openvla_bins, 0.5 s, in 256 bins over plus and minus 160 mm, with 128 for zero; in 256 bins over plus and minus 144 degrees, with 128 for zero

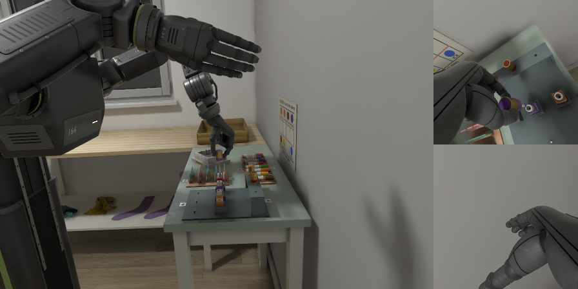R 25 -158 427, 75 -2 66, 60 45 -67, 81, tips 13 -10 103, 18 89 104, 3 90 105, -11 90 102, -24 88 86. L 7 27 795, -22 95 21, -95 -16 -25, 8, tips 13 -26 105, 13 -56 105, 6 -37 54, -8 -35 48, -18 -35 44. Base. Camera 398, -6 -96 -27

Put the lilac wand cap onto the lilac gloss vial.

128 128 128 128 128 128 255 128 128 128 128 128 128 128 128 128 128 128 128 128 128 128 127 130 129 128 127 128 0 128 128 128 128 128 128 128 128 128 128 128 128 128 128 128 128 128 128
